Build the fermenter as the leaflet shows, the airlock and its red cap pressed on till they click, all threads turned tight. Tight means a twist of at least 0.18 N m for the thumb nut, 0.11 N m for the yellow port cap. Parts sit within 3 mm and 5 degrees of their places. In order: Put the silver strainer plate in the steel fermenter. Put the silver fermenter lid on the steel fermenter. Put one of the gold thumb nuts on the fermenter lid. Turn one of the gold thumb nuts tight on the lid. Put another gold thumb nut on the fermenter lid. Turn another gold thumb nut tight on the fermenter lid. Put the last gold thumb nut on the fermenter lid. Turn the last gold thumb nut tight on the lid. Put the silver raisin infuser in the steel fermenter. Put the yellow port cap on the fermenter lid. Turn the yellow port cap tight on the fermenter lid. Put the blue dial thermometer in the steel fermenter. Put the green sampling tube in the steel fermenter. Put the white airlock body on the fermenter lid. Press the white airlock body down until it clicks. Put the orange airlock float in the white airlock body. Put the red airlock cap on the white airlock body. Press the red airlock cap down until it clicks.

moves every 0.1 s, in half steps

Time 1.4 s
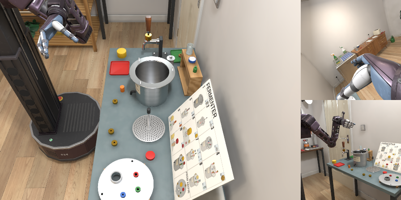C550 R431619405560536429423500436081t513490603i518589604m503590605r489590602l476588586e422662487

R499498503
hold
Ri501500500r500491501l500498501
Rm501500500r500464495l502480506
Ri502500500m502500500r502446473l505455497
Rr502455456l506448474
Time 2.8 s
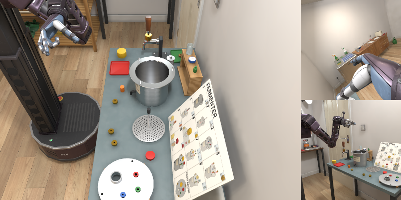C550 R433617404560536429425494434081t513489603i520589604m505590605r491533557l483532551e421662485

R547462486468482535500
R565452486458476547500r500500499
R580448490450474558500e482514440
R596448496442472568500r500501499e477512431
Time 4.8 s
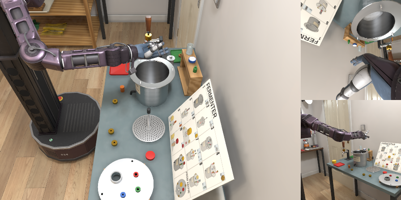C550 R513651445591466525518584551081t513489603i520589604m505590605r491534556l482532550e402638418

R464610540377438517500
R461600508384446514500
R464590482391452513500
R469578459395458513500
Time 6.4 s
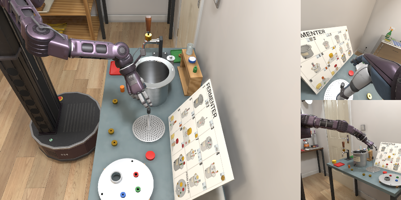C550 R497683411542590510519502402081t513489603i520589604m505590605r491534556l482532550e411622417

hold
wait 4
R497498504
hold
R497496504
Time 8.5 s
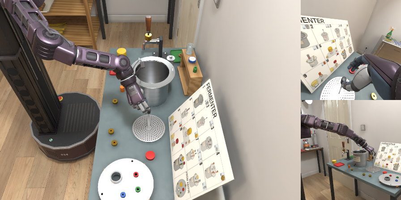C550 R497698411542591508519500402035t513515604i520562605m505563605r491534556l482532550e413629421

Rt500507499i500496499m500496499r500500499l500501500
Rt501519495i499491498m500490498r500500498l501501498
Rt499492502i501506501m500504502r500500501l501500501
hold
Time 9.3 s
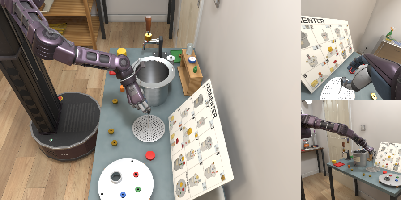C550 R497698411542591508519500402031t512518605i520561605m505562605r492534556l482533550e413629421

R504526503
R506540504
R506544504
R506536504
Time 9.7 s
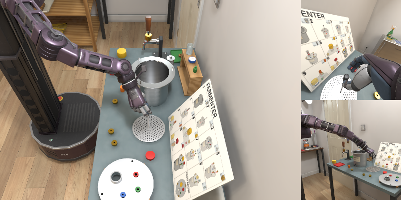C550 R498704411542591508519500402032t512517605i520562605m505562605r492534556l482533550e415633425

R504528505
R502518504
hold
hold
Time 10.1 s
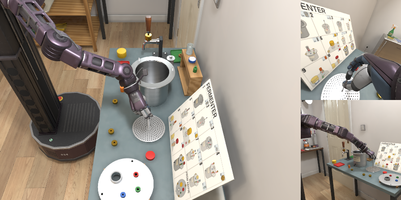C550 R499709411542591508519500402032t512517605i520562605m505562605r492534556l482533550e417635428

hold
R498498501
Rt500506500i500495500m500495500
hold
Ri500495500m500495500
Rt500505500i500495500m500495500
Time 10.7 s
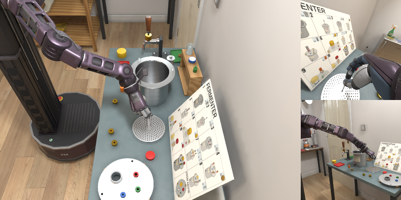C550 R499709411542591508519500402023t512522605i520558605m505558605r492534556l482533550e417636428

Rt500504500i500495500m500495500
Rt500504500i500495500m500494500
Rt500499500i500495500m500494500
Ri500495500m500494500
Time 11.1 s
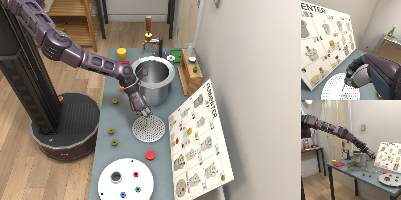C550 R499709411542591508519500402014t512525605i520551605m505551606r492534556l482533550e417636428

Ri500495500m500496500
Ri500495500m500500499
Ri500495500
Rt500503500i500495500m500499500
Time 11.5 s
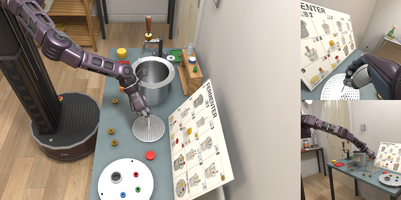C550 R499709411542591508519500402013t512523605i520547606m505549606r492534556l482533550e417635428

Rt501509498i499497499m500495499r500500499l500500499
Rt501512497i498496498m500493498r500500497l500500498
Rt501510497i499498498
Rt501511497l501500498
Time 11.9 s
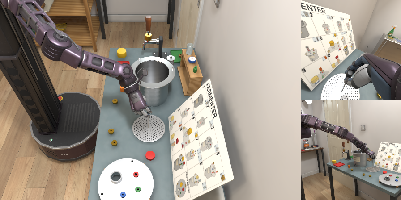C550 R499709411542591508519500402008t512525605i520544605m506548606r492534554l482533549e417636428

Rt501512497i499497499m499493497r500500498l501500498
Rr500500498
Ri499496498m499492496r500500498l500500498
Rt501512496r500500498l500500498
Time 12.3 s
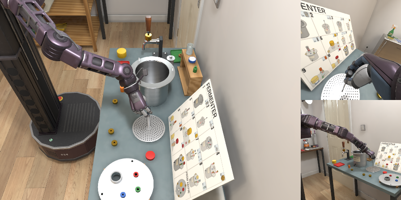C550 R499709411542591508519500402009t512525605i520545605m505548606r492534552l483533547e417636428

Rr500500498
R498494501r500500498l500500498
R496474502r500501498
R498450501l500501498
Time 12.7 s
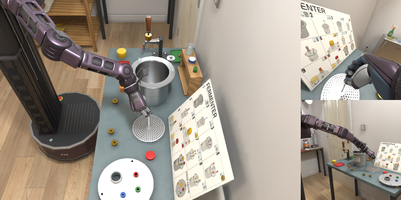C550 R499708411541591508519500402009t512525604i520545605m505548605r492534549l482533544e417635427

R499424503t501514496i498495498m500492496
R496412502t501516495i498494498m500491496r500501499
R496414502l500501499
R497424504
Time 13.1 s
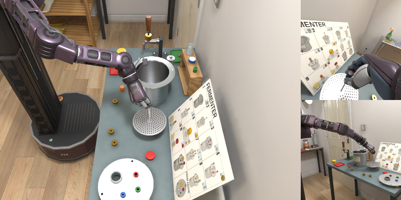C550 R499693411542591508519499402008t512525604i520545605m506548605r492535548l482534543e414627421

R499440503m499490495r499501499
R499454503
R498472501
hold
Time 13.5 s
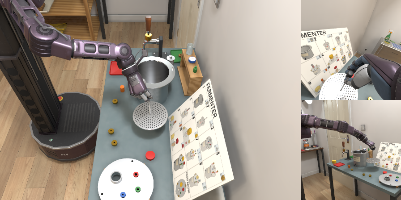C550 R499684411542591508519500402008t512525604i520545605m506548605r491536547l482535543e412623419

hold
hold
B500498500
B499490498
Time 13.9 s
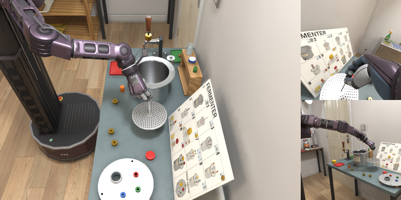C550 R499684411542591508519500402008t512525604i520545605m506548605r491536547l482535543e412623419

B498480497
B496469495
B495460494
R496498497 B495453493
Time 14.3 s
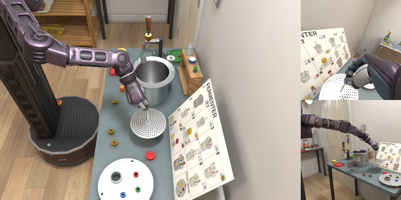C550 R498684400542591507518499402008t512525604i520545605m506548605r491536547l482535543e410623406

B495449492
B494446491
B493446491
B494447492
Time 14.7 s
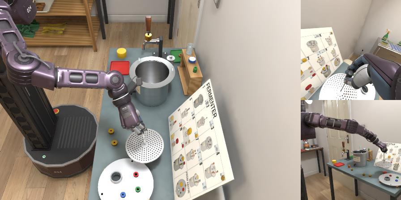C550 R493684370542591506515500401008t512525604i520545605m506548605r491536547l482535543e407623381

B495452493
B495458493
B496465494
B497475496
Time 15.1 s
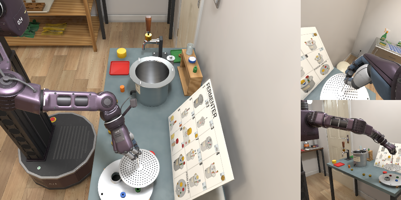C550 R489684348542591506513500401008t512525604i520545605m506548605r491536547l482535543e403623362

B498485498
hold
Ri499495498m499489494
hold
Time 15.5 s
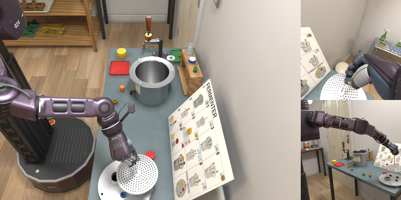C550 R489684345542591505513500401008t512525604i520545605m506548605r491536547l482535543e403623358

hold
hold
hold
hold
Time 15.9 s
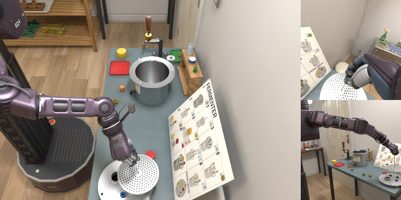C550 R489684344542591505513500401008t512525604i520545605m506548605r491536547l482535543e403623358

hold
hold
hold
hold
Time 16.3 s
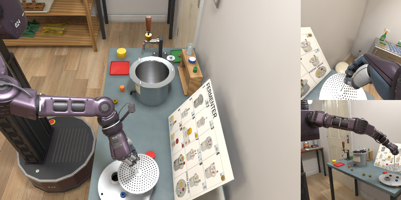C550 R489684345542591505513500401008t512525604i520545605m506548605r491536547l482535543e403623358

R500490522500498500500
R502482546500494500500
R506472573500490500500i499496498
R507466588500488500500
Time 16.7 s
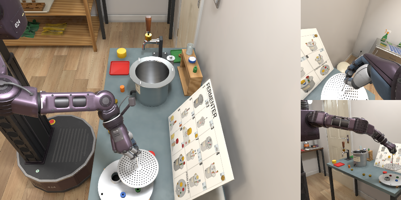C550 R489681352542591507516500401008t512525604i520545605m506547605r491536547l482535543e403623358

R511464599500488500500
R511462606500486500500
R510462608500486500500e531480518
R510460608500486500500e540464523
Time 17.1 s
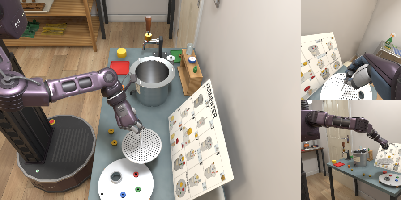C550 R492675372541591510525500403008t512525604i520545605m506547605r491536547l482535543e408621361

R510460608500486500500e544450527
R510460608500486500500e548446534
R510460608502486499500i499497499e549444541
R510458608502484499500e550444547
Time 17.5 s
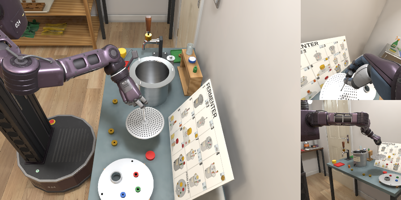C550 R495667393540590514534500406008t512525604i520545605m506547605r491536547l482535543e418611368

R510460608500484500500
R510460608500486500500
R510462608500486500500
R510460608500486500500e544404585
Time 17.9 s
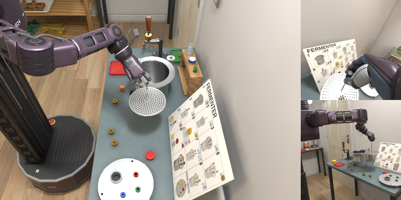C550 R497660415538590518544500410009t512525604i520545605m506547605r491536547l482535543e426605379

R510458607500486500500e538392591
R511452604500486500500e529410592
R509460609501486502500e522460578
R512460607500486500500e522478576
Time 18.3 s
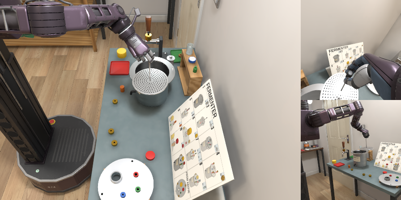C550 R500653436536591522552500415009t513525604i520546605m506547605r491536547l482535543e433588396

R512466607500486500500
R511474606502486499500
R508498594502486499500
R505524578500488500500
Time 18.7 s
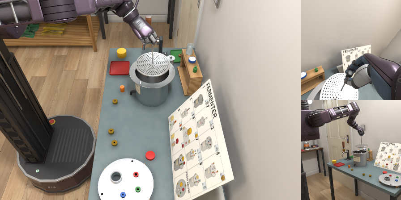C550 R502649456534591526560500420009t513525604i520546605m506547605r491536547l482535543e437588411

R502544550499490498500
R501550529499492498500
R499546512502492499500
R497534504
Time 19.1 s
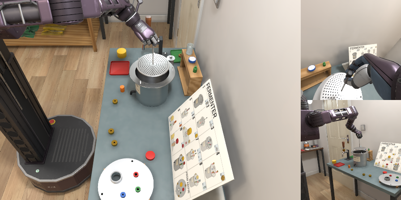C550 R503657463532591527564500424009t513525604i520546605m506547605r491536547l482535543e439595416

R497518499
hold
R496498502499500498500
R496496502
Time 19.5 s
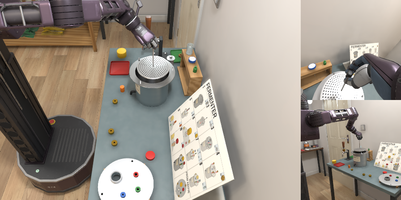C550 R503661463532590528565500424009t513525604i520546605m506547605r491536547l482535543e439597416

hold
hold
hold
hold
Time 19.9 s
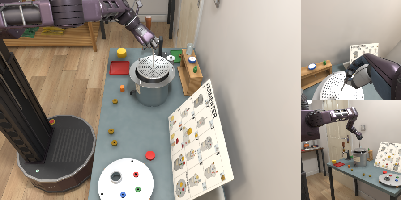C550 R503661463533590528566500424009t513525604i520546605m506547605r491536547l482535543e439597416

hold
R496496502
hold
hold
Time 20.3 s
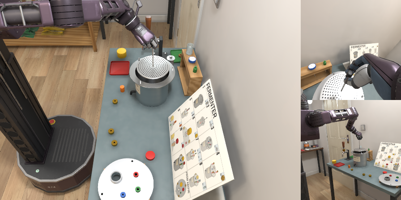C550 R503661463533590528566500424009t513525604i520546605m506547605r491536547l482535543e439596416

R496498502498500501500
R496502502
R495506504498500501500
R495508504498500501500
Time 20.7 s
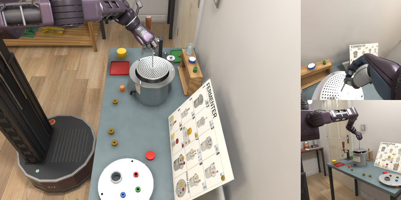C550 R503662463532591527565500424009t513525604i520546605m506547605r491536547l482535543e439597417

R495508504
R497508504
R497508504
R496508502
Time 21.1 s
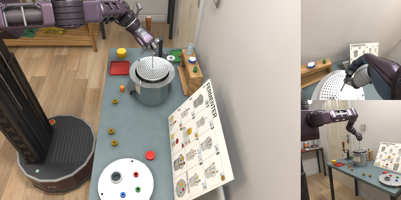C550 R503664464532591527565499424009t513525604i520546605m506547605r491536547l482535543e439598418

R496506502
R496506502
R498506501
R498508501
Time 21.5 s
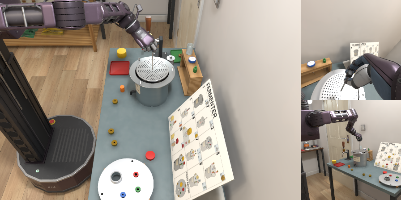C550 R503666464532591527566499424009t513525604i520546605m506547605r491536547l482535543e439600418

R496508502
R496508502
R496506502
R498506501
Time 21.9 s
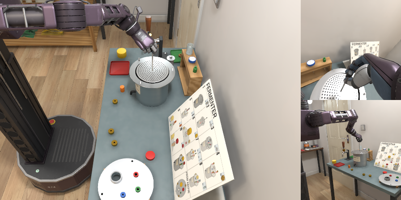C550 R503668464532591527565499424009t513525604i520546605m506547605r491536547l482535543e439601418

R496504502
hold
R496498502
hold
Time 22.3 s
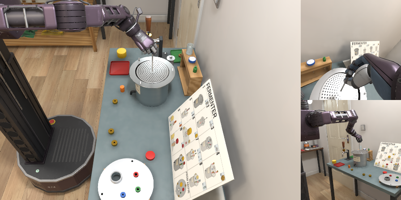C550 R503669464532591527565499424009t513525604i520546605m506547605r491536547l482535543e439601418

Rt499516494
R498500501
R498512501
R496528502
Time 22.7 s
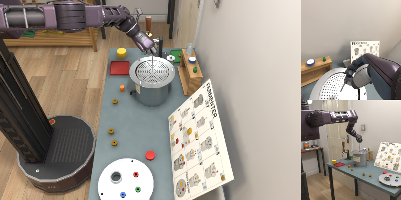C550 R503670464532591527565499424008t512526604i520546605m506548605r491536547l482535543e439602419

R496546502
R498558501
R496566502
R497568504e496564511
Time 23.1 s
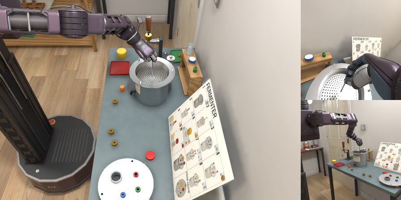C550 R503681464532591527565499424008t512526604i520546605m506548605r491536547l482535543e440610421

R496568502e495570507
R497566499e493560512
R498560501
R499552503
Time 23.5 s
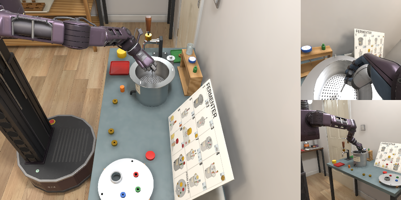C550 R503695464532591527565499424008t512526604i520546605m506548605r491536547l482535543e438621423

R496546502
R496538502
R496528502
R496520502
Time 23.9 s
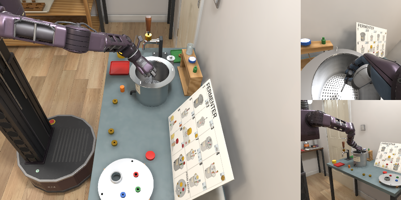C550 R503703464532591527565499424008t512526604i520546605m506548605r491536547l482535543e436628426

R498510501
hold
R498498501
Rt501516495i499496498
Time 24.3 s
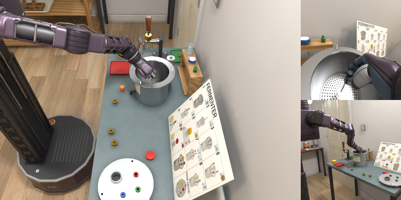C550 R503705464532591527565499424008t512526604i520546605m506548605r491536547l482535543e436629427

hold
hold
hold
R498498501496500502500
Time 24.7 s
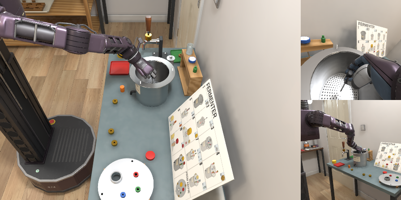C550 R503705464532591527565499424008t512526604i520545605m506548605r491536547l482535543e436629427

R499500503494500501500
R497502504
R498504501
R498504501
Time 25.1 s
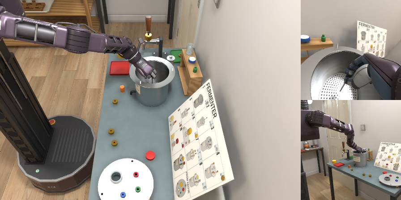C550 R503706464531592524565498424008t512526604i520545605m506548605r491536547l482535543e435630429

R498504501
R496502502
R496502502
hold
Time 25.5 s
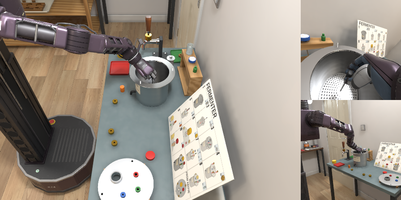C550 R503707464531592524565498424008t512526604i520546605m506548605r491536547l482535543e435631429

hold
hold
R498500501t500512497i499497500m499491496
R498500501498500501500t500504499i500499500m499497499
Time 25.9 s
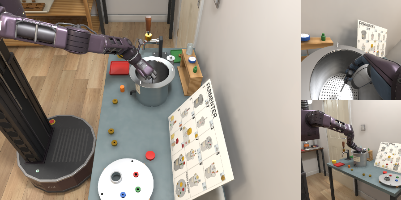C550 R503707464531592524565498424009t513526604i520546605m506548605r491536547l482535543e435631429

Rt500499500i500501500m500501500
Rt500497500i500503500m500503500
Rt500495500i500505500m501505500
Rt500489500i501516500m500514500r500499504l500499503
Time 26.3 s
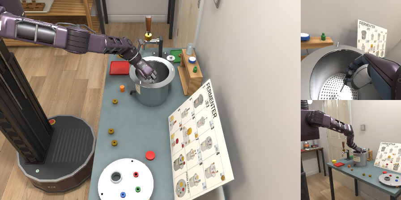C550 R503707464531592523565497424015t513522604i521549605m506551605r491536547l482535543e435631430

Rt500492500i500513500r500499503
Rt500497500m499508500r500498506l501498505
Ri499503500r500500503l500499502
Rr500500503
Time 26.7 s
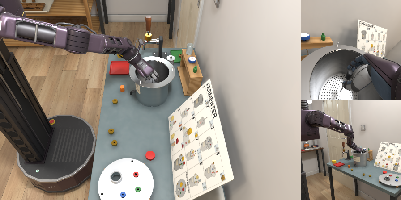C550 R503707464531592523565497424033t513516604i521561605m506562605r491534552l482533547e435631430

R498496501r500500502l500500501
R498484501
R498468501r500500502
R496458502l501500501
